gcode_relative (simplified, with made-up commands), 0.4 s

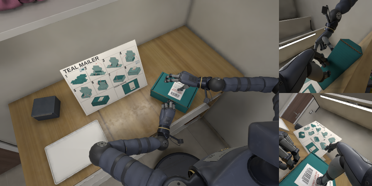R 523 -46 121, 43 47 -77, 51 58 64, 91, tips 11 -8 122, 24 98 125, 6 98 125, -9 40 66, -21 39 59. L 449 7 51, 81 -40 -43, -25 43 -87, 15, tips 15 -31 124, 23 -61 125, 6 -62 125, -10 -40 66, -21 -39 60. Base. Camera 145 311 870, 47 -19 -86, -39 -92 -1

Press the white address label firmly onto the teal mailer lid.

T1 G91 G1 X-17.0 Y23.6 Z-0.9 A0.0 B0.0 C0.0 S95.4
T1 M100 (thumb) -1.6 0.6 -0.1
T2 G91 G1 X0.0 Y0.0 Z0.0 A0.0 B0.0 C0.0 S15.9
T2 M100 (index) -0.3 -1.3 0.6
